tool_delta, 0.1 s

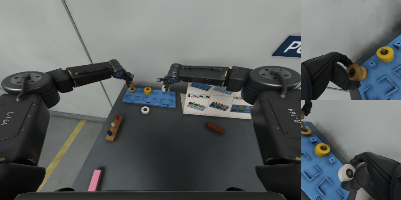R 103 440 505, -2 100 1, -1 -1 100, 45, tips 13 9 105, 20 67 105, 6 67 105, -9 36 47, -19 35 42. L -144 442 548, 4 100 2, -12 3 -99, 45, tips 13 -11 105, 20 -68 105, 5 -69 105, -8 -36 47, -18 -35 43. Base. Head 0 48. Camera 558, 0 75 67, 100 0 0

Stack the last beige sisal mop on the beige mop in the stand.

R500535518498500500485t500511499i499496500m500494499r500499500l501500500 L498473517502500499485t501488499i499507499m500506499r500501500l501501501 B500500500
